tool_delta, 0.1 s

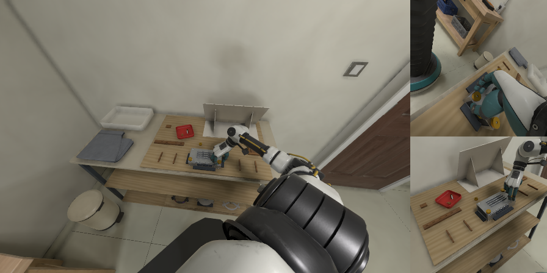R 85 681 462, 1 100 1, -96 1 -26, 31, tips 15 23 124, 24 70 126, 6 70 125, -10 40 66, -21 39 60. Base. Head -39 45. Camera 760, 0 71 70, 100 0 0

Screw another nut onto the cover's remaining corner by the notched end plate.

R499501501499501444501t500500500i500500500m500500500r500500500l500500500 B500500500
